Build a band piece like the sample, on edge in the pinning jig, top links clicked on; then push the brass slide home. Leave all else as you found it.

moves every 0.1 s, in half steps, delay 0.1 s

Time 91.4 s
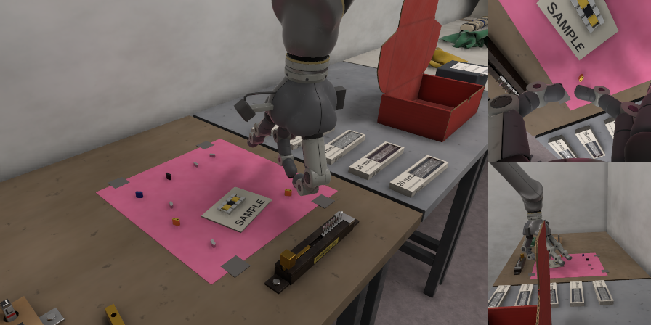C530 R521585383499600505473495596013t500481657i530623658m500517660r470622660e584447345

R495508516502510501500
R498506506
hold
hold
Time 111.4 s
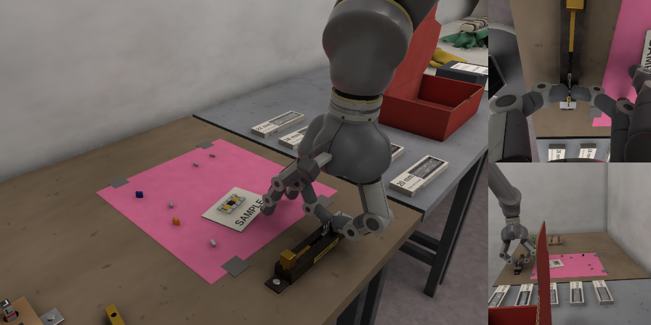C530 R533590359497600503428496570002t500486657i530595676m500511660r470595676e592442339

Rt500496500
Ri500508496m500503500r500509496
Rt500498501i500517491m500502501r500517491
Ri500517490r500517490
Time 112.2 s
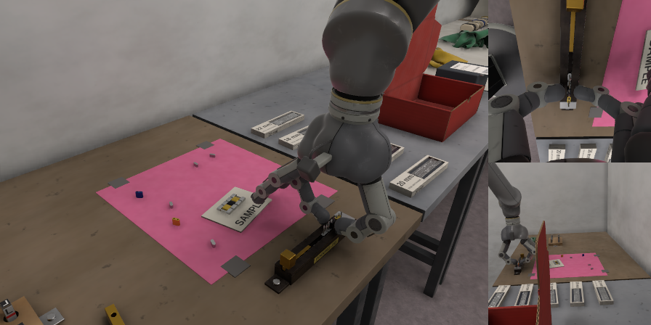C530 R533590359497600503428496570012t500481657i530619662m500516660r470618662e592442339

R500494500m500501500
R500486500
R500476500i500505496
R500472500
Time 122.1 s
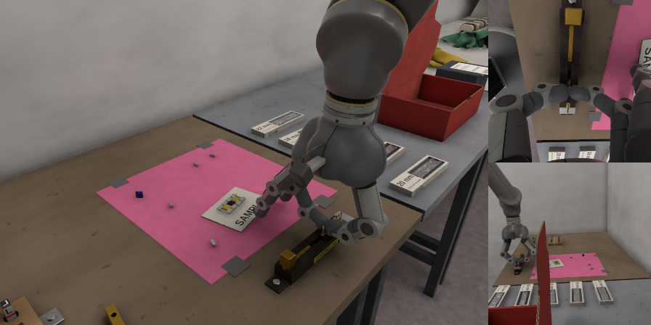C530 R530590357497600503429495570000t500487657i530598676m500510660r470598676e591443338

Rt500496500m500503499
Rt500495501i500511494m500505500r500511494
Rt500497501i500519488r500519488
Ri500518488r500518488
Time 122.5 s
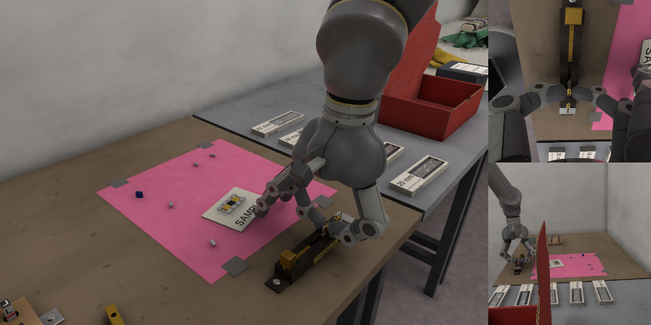C530 R531590357497600503429495570008t500483657i530601674m500514659r470601674e591443338

Ri500515489r500515489
Ri500510492r500510492
hold
Ri500503497r500503497
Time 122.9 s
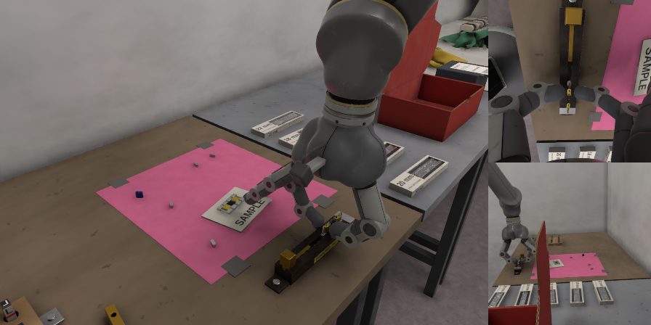C530 R531590357497600503429495570012t500481658i530621660m500517660r470621660e591443338

hold
Ri500502498r500502498
Ri500504496r500504496
R500494500
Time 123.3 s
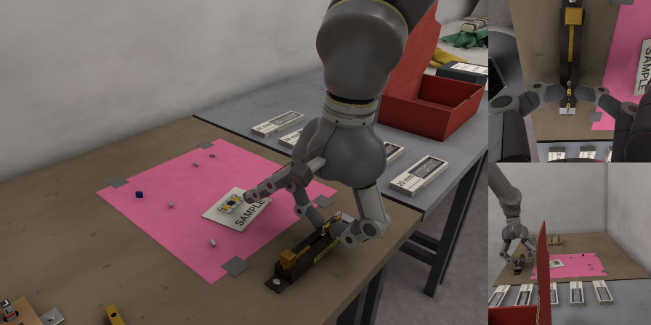C530 R530590357497600503429495570012t500481658i530622660m500517660r470622660e591443338

R500486500
R500476500
R500470500i500503497
R497476500500498500500
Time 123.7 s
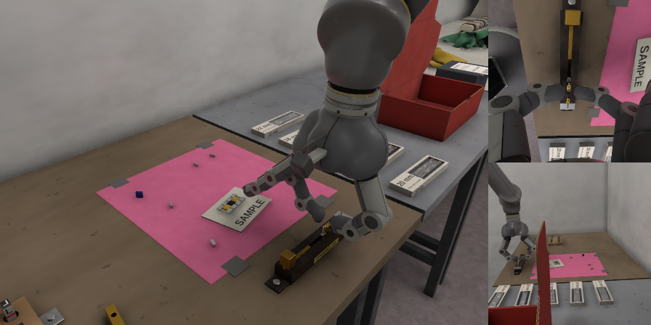C530 R530586357496600503429495570012t500481658i530622659m500517660r470622659e593442338

R493488499500494500500i500503497
R477494500500482500500
R460494499500470500500
R446496498500458500500i500503497
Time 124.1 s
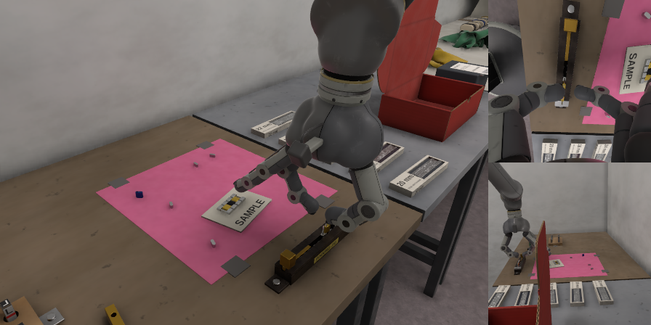C530 R527583357496600503422495562012t500481658i530621660m500517660r470622659e595441338

R434498499500448500500
R428500497500444500500
R427502499500444500500i500503497
R427506499499444502500
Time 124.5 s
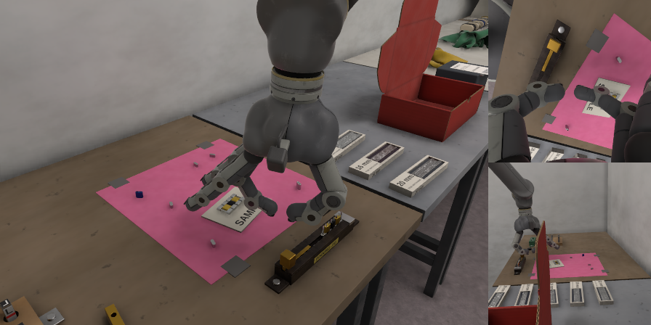C530 R512583356496600501404496527012t500481658i530620661m500517660r470622659e587445342

R427508499500444503500i500503497
R433508498500448503500i500503497
R440508496500454503500i500503497
R452510500500464503500i500507494
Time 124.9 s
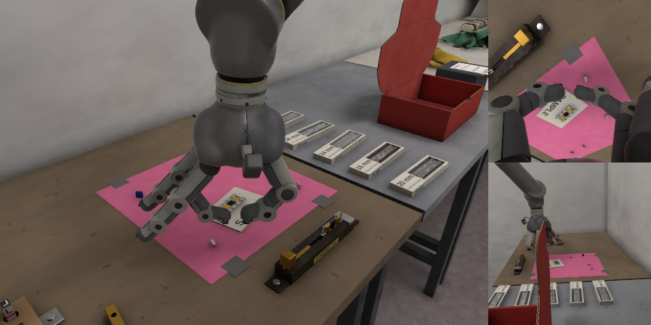C530 R496585356495600499401495485012t500481658i530618663m500517660r470622659e577453347

R464510500499474502500
R478506498499484502500i500508493
R492504501500492500500i500503497
R499502502
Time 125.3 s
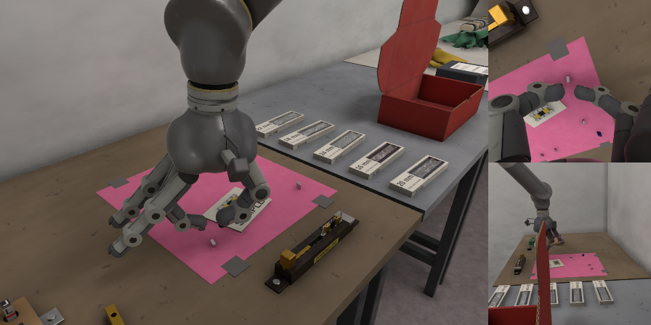C530 R490587356495600498405494468012t500481658i530625657m500517660r470622659e572458350

R500502500
hold
hold
R500508500502492501500
R500518500500486500500
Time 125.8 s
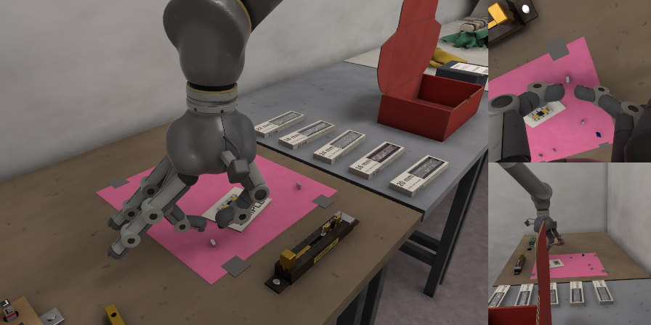C530 R489587356495600498406495467012t500481658i530625657m500517660r470622659e572459350

R501526498500488500500
R500526500500492500500
R501520498
R500516500
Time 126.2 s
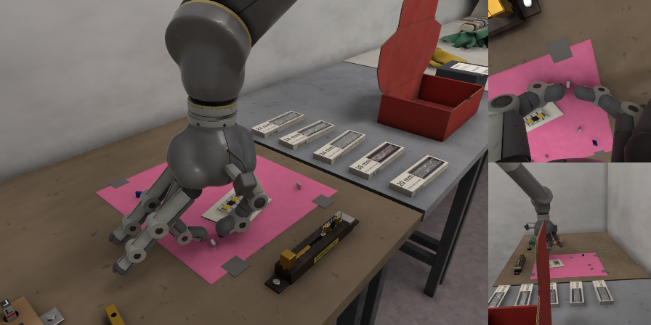C530 R489592356495600498409495459012t500481658i530625657m500517660r470622659e570461352

R500512500
hold
hold
R502500501
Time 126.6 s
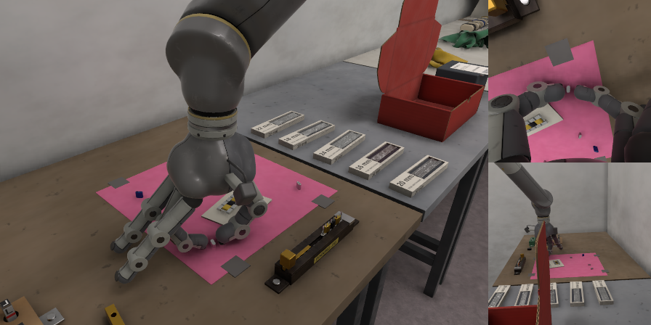C530 R490594356495600498409495459012t500481658i530625657m500517660r470622659e569462352

hold
R500500500
Rt500504500m500496500r500503497
Rt500505500m500495500
hold
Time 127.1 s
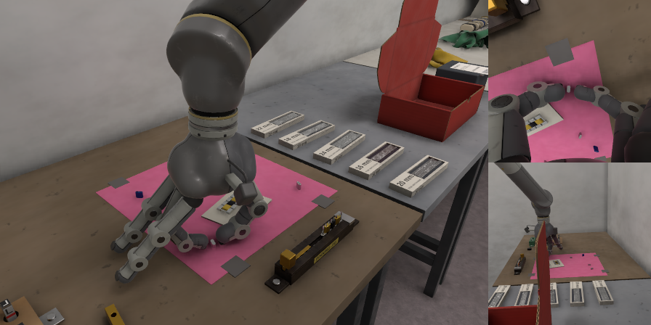C530 R490595356495600498409495459011t500482658i530625657m500516660r470622659e569462352

Rt500504500m500495500r500503497
Rt500504500m500495500
Rt500504500m500495500
Rt500504500
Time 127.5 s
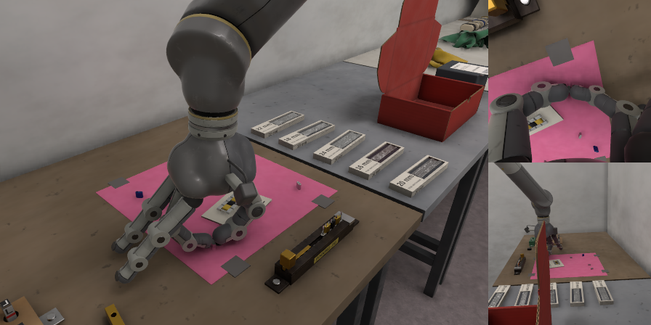C530 R490595356495600498409495459000t500487658i530625657m500510660r470621660e569462352

Rt500502498i500499501m500496497r500503497
R500500500i500496504m500495497r500502498
R500494500t500503498i500494505m500494497r500501499
R500484500t500504498m500494497r500501499
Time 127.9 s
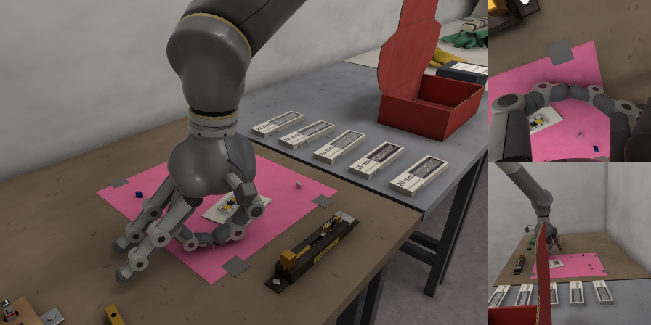C530 R490594356495600498409495459000t500487658i530624658m500509660r470620661e569462352

R500472500m500493497r500500499
R500464500t500505497i500495504m500492496r500500499
R500462500
R500466500t500506496i500494504m500491495r500502498
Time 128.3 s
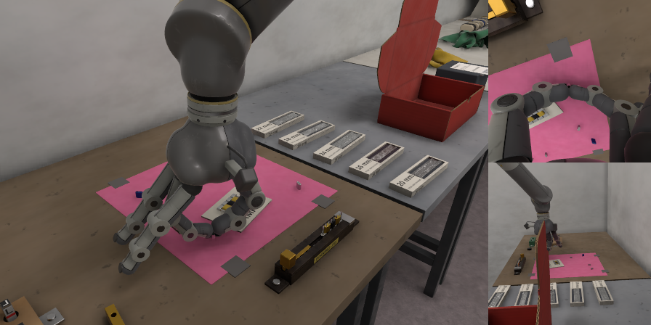C530 R490589355495600498409495459000t500487658i530618663m500508660r470615665e571459351

R502482501
Rt500507496i500496502m500489494r500503497
hold
R500500500t500508495i500497502m500488493r500504497
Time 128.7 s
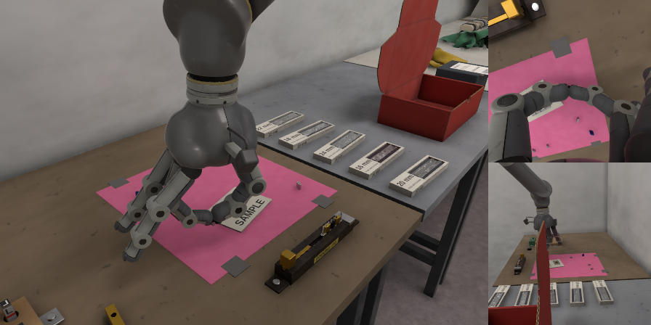C530 R490584356495600498409495459000t500487658i530611667m500508660r470612668e573458351

R500498500
R504496501500502500500t500509494i500497502m500487492r500504497
R512494501500508500500t500510494i500497502m500486491r500503498
R529492505500522500500
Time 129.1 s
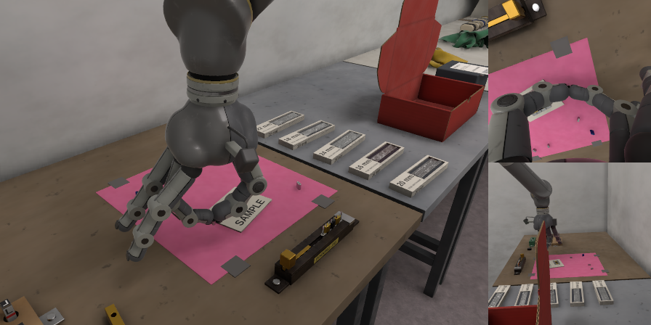C530 R490584356495600498408495460000t500487658i530608669m500508660r470612667e573457351

R548490507500536500500i500497502m500484490r500501499
R567488509501548498500t500511493i500497502
R580492512500556497500
R583496512500560497500t500512492i500497502m500482488r500496502
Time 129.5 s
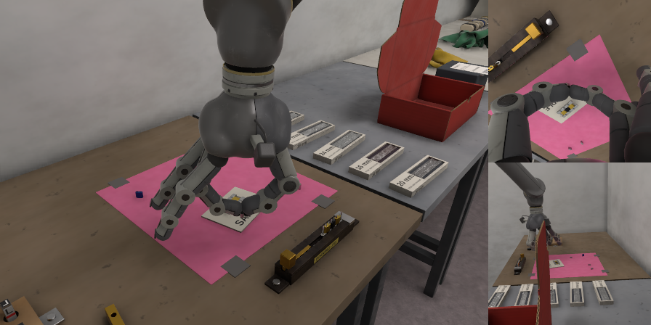C530 R502582357495600500401495490000t500487658i530605671m500508660r470613667e580451348

R583496514500560497500i500497502r500495503
R581498513498560496500i500497502m500481488r500494504
R581500513498560496500t500513491i500497501m500480487r500493504
R577504512499556494500
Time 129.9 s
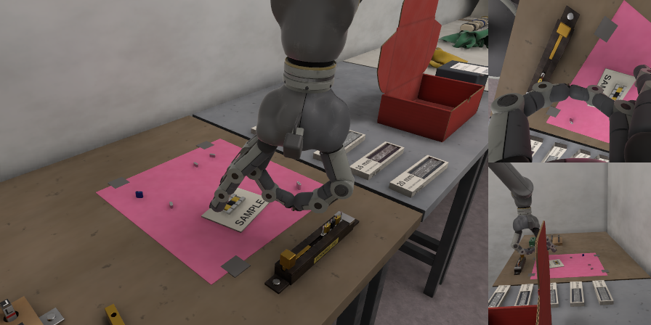C530 R521581361497600501407497537000t500487659i530601673m500508660r470607670e590444344

R568504510500550497500t500514491i500497501m500479486r500495503
R549506508500538497500t500514490i500497501m500478485r500495503
R535506507500526497500
R520506503500514497500t500515490i500497501
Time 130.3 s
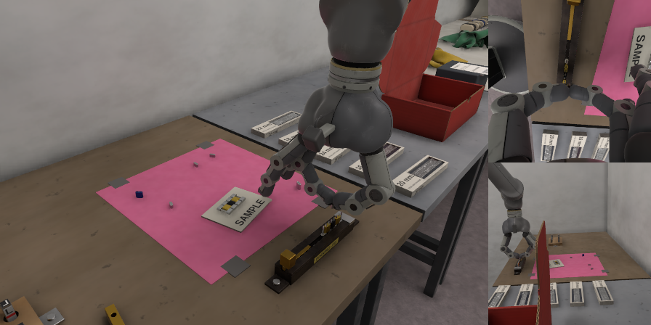C530 R534582363499600501425498566000t500488659i530597675m500508661r470600674e597440341

R510506500498506499500
R504504501500502500500
hold
R500502500
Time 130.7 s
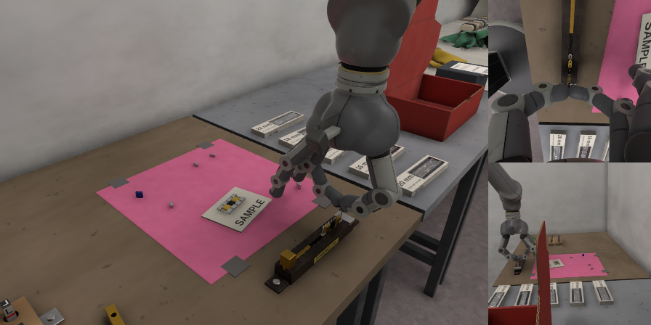C530 R536583363499600501428499570000t500488659i530595675m500508661r470599675e598440341

hold
hold
hold
R500504500
R500508500
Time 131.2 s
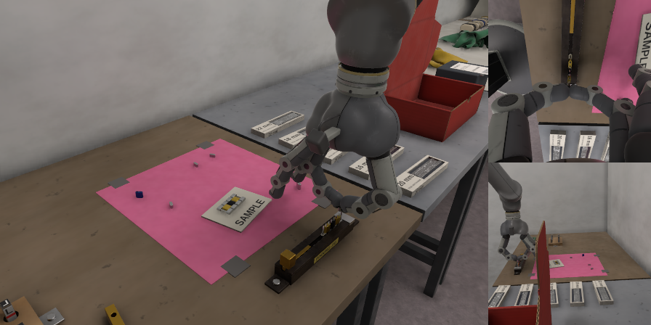C530 R536584363499600501428499570000t500488659i530595675m500508661r470599675e598440341

R500508500
R500506500
R500504500
R500504500
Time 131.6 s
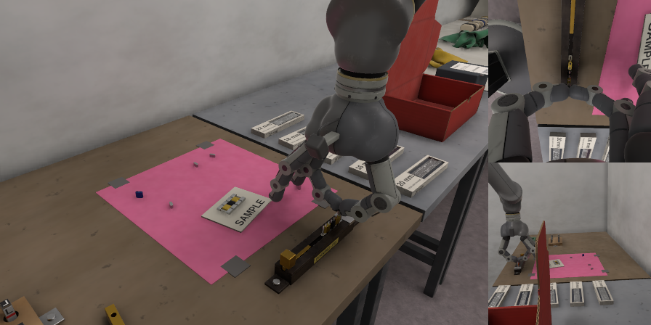C530 R536585363499600501428499570000t500488659i530595675m500508661r470599675e596440341

hold
hold
hold
R500506500
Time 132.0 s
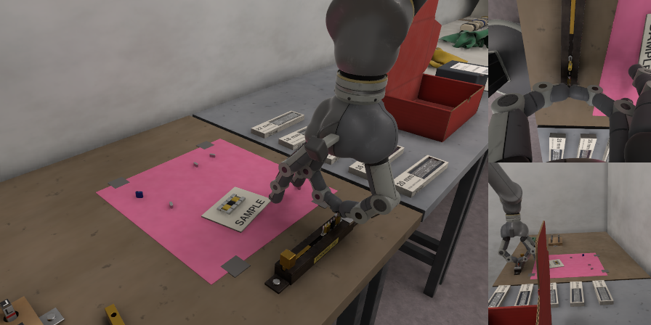C530 R536586363499600501428499570000t500488659i530595675m500508661r470599675e596441341

R502510501
R502514501
R503518500
R503522500
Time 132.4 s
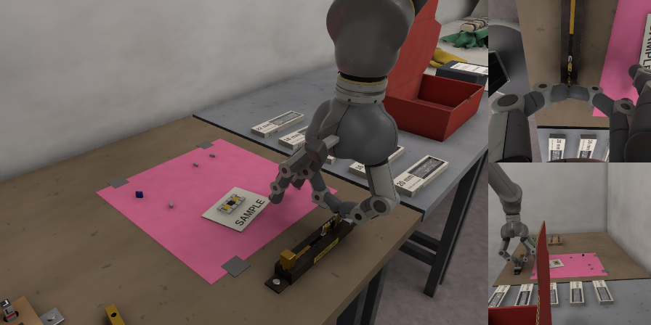C530 R536586363499600501428499570000t500488658i530595675m500509660r470599675e596441342

R503524500
hold
hold
R500508500t500512493i500499501m500480489r500499500
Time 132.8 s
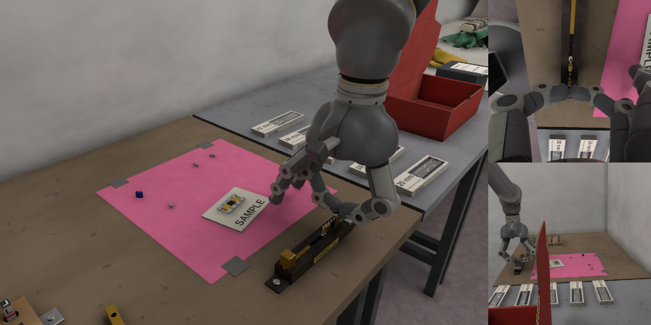C530 R536587363498600501428498570000t500488657i530595675m500509659r470599675e595441342

R499498502t500505497m500491496
R499496502t500500499i500500499m500500499r500501500
Rt500498499i500500499m500502499r500501500
Rt500497500m500504500
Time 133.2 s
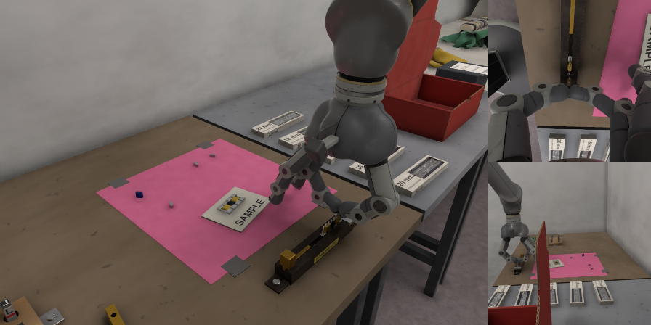C530 R536586363499600501428499570000t500487658i530594676m500509660r470598675e596441342

Rt500494501i500510495m500507501r500509494
Ri500520490m500506501r500514491
Ri500518490r500516490
Rt500498500i500517489m500502500r500515489
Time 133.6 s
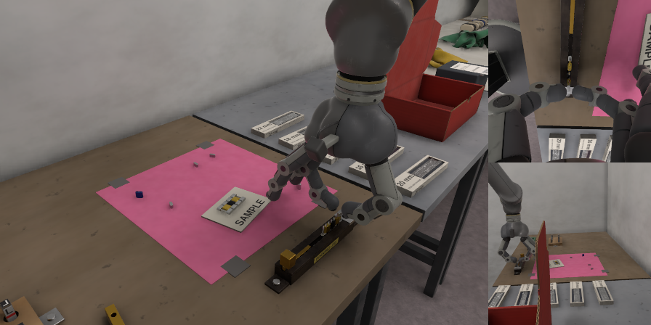C530 R536586363499600501428499570009t500483658i530604671m500515660r470606670e596441342

R500492500i500511492r500511491
R500486500i500509493m500501500r500505496
R494488501500498500500r500507494
R485492503500492500500r500505496
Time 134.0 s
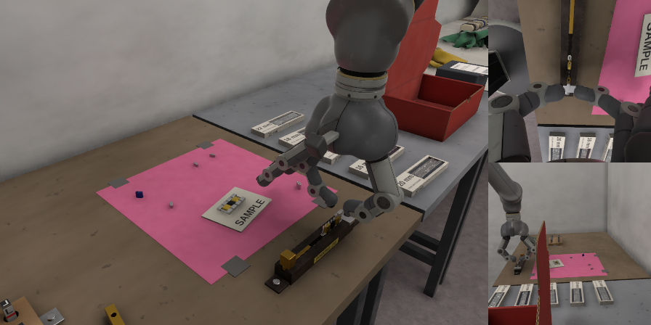C530 R536584363499600501428499570012t500481658i530622659m500517660r470618663e597440341

R459494511500480500500r500504496
R432494518500468500500i500501499
R409498522502456501500
R392500527500446503500
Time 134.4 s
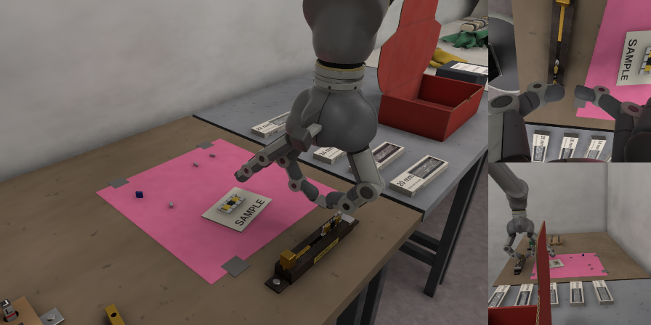C530 R527583365499600501419499558012t500481658i530624657m500517660r470623658e593442343

R385502529500444503500
R382504529502444504500e434552529
R384506528502442504500e435558530
R385506526499442504500e439564536
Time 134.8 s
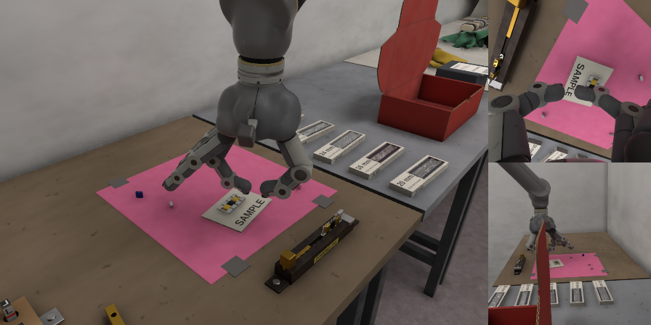C530 R502583372498600501402497519013t500481658i530625657m500517660r470624657e579453350

R394508528499448504500e444566535
R406510525501454506500
R425510517501464506500
R449510513500476503500
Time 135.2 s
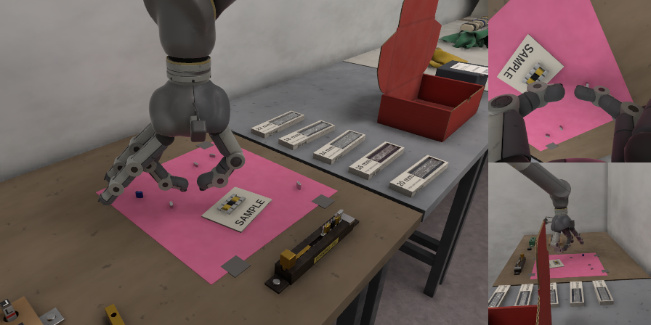C530 R479585377496600499402496478013t500481658i530625657m500517660r470624657e565468358

R471508508500486503500
R486504504500494503500
R496500502
hold
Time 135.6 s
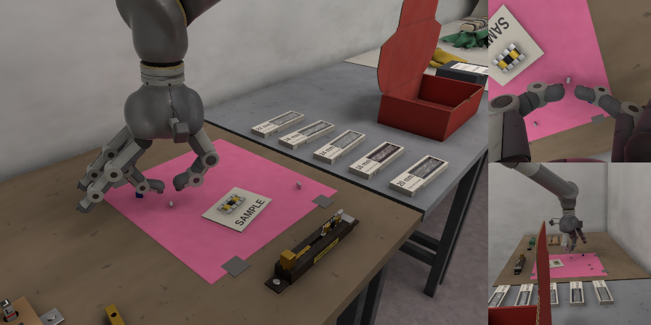C530 R471587379495600498406495466013t500481658i530625657m500517660r470624657e561475360

hold
R500510500
R500518500
R500526500
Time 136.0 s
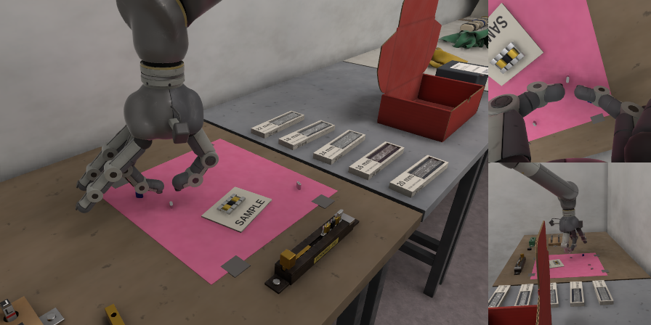C530 R471587379495600498406494466013t500481658i530625657m500517660r470624657e561475360

R501526498
R501522498
R500516500
R500512500
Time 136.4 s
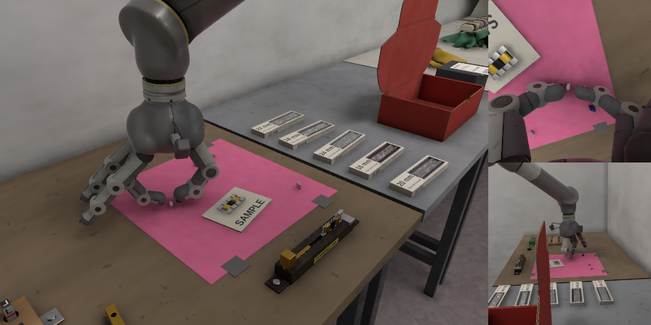C530 R471593379495600498406494466013t500481658i530625657m500517660r470624657e559477361

hold
hold
hold
Rt500505500m500495500
hold
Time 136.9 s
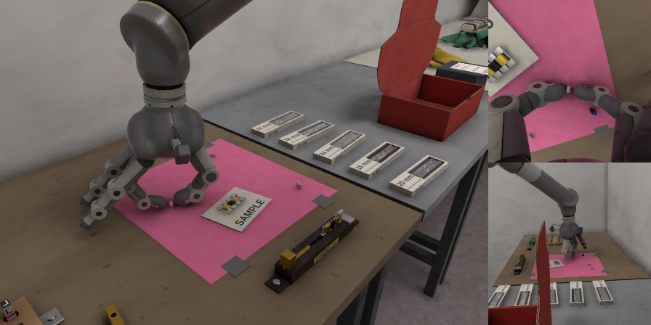C530 R471594379495600498406494466013t500481658i530625657m500517660r470624657e559478361

Rm500495500
Rt500504500m500495500
Rt500503500m500495500
Rt500504500m500495500
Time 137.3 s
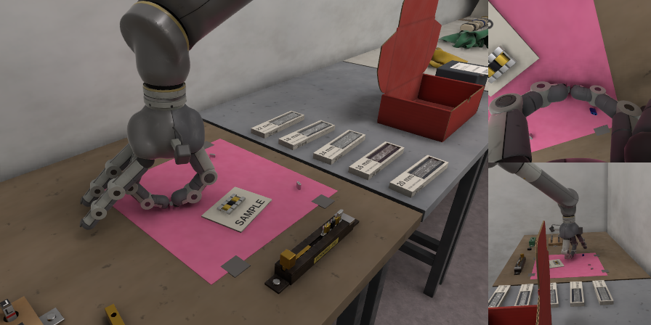C530 R471594379495600498406494466002t500486658i530625657m500511660r470624657e559478361

Rt500504500m500497500
Rt500501499i500499501m500496498r500500501
R500498500t500506495i500494505m500488492r500495505
R500490500t500511492i500493506m500480486r500493506
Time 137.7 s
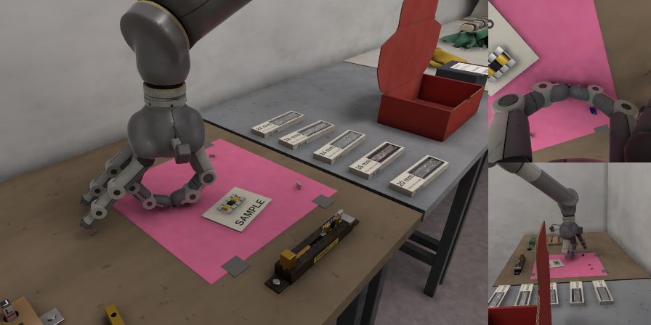C530 R471594379495600498406494466000t500488659i530625657m500509661r470625657e559478361

R500478500t500513491i500492506m500479485r500491508
R500468500t500514491i500492506m500478485r500492506
R500464500i500492506r500492506
R500462500i500492505r500492506
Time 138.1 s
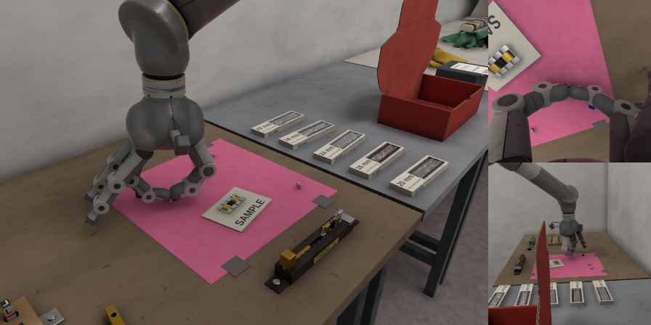C530 R471590379495600498406494466000t500487658i530615664m500508660r470616665e560476360

R500472500i500492505r500492505
Ri500492505r500495503
R500498500t500514490i500492505
Ri500492505r500496502
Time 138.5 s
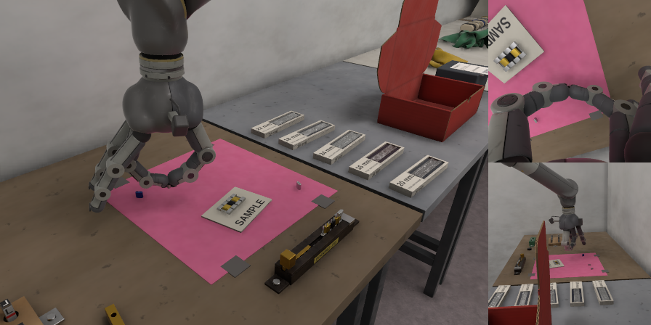C530 R471584379494600498406494466000t500487658i530606671m500508660r470606671e562474360

hold
R504498501500502500500i500496502r500495502
R508496499500504500500i500499500r500495502
R526492493500514500500i500499500r500495502
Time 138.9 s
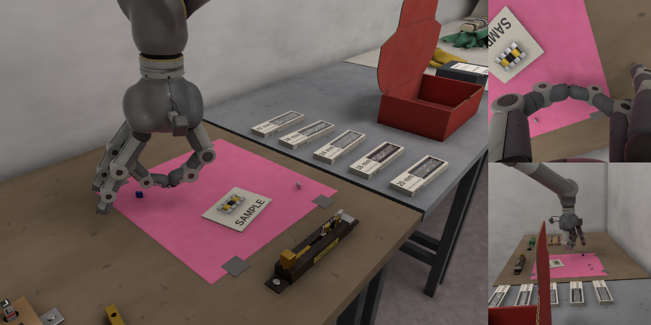C530 R471584379495600498406494467000t500487658i530598675m500508660r470602673e562473360

R554490484500526497500i500498500r500495502
R578488475500538497500
R598490470501550498500
R609494469500556497500
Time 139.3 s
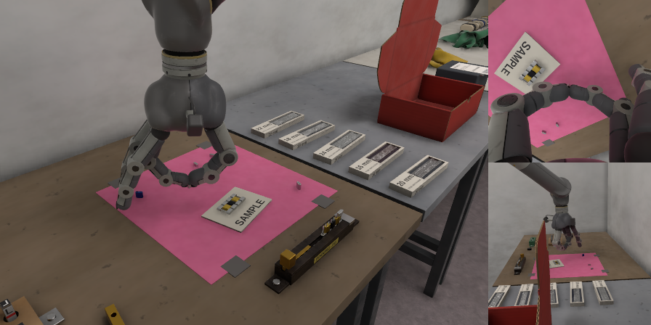C530 R482582376495600499401495485000t500487658i530595676m500508660r470596676e568464356

R611496466498556496500
R613498467499556494500
R611498466499558494500
R604500468498554496500
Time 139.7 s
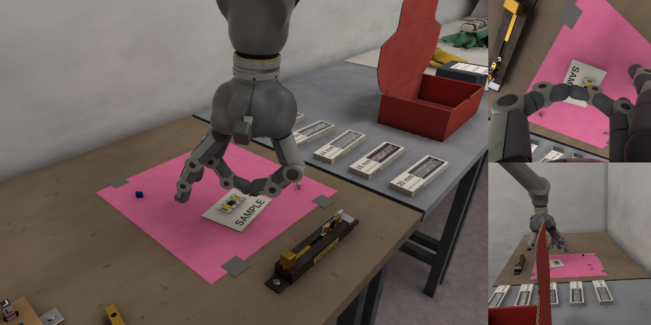C530 R506581369496600501404496528000t500487658i530595676m500508660r470595676e582449347

R596504472498550496500
R583506476498542496500
R560506481500530497500
R537506489500518497500
